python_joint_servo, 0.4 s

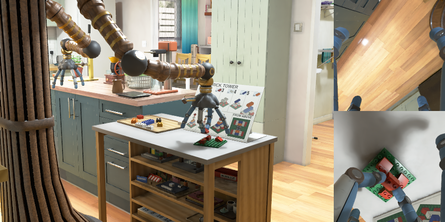R joints 81 42 -88 84 42 -87 -19, 581 -537 75, 0 1 -100, 92 38 0, 25, tips 0 -23 178, 120 0 176, 0 22 178, -116 0 177. L joints -3 47 86 97 -48 -98 1, 454 674 188, 0 0 -100, 0 -100 0, 195, tips 0 110 179, 110 0 179, 0 -110 179, -110 0 179. Torso joints 568. Base. Camera -770 -1884 529, 62 76 -19, 77 -64 0
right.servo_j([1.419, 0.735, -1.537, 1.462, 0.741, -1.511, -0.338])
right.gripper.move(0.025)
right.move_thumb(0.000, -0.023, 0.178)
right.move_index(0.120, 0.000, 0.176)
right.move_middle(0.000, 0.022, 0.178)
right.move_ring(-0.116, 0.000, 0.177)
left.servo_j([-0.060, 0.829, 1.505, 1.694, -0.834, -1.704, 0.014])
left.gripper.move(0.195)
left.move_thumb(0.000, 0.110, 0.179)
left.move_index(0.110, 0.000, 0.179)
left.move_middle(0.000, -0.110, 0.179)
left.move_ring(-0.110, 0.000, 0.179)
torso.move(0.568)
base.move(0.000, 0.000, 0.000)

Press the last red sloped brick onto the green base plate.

right.servo_j([1.391, 0.768, -1.483, 1.302, 0.771, -1.433, -0.460])
right.gripper.move(0.011)
right.move_thumb(0.000, -0.007, 0.169)
right.move_middle(0.000, -0.002, 0.164)
